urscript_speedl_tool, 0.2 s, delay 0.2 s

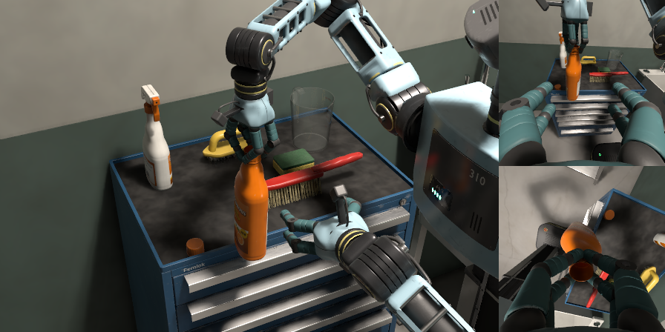R -5 678 1023, 0 100 1, -70 -1 71, 0, tips 20 -5 128, 19 9 128, -19 12 130, -19 -13 130. L 101 672 818, -32 32 89, 94 -5 35, 83, tips 19 50 132, 19 -49 132, -19 -49 132, -19 49 132. Camera 962, -1 57 82, 100 1 0

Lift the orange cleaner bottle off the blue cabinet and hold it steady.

speedl(in_tool([0.034, -0.085, 0.029, 0.01, 0.01, -0.20]), a=5) # right
rq_move(255) # right
set_thumb([0.000, 0.000, 0.000]) # right
set_index([0.000, 0.000, 0.000]) # right
set_middle([0.000, 0.000, 0.000]) # right
set_ring([0.000, 0.000, 0.000]) # right
speedl(in_tool([-0.125, -0.013, 0.139, 0.08, 0.16, 0.06]), a=5) # left
rq_move(46) # left
set_thumb([0.000, 0.000, 0.000]) # left
set_index([0.000, 0.000, 0.000]) # left
set_middle([0.000, 0.000, 0.000]) # left
set_ring([0.000, 0.000, 0.000]) # left
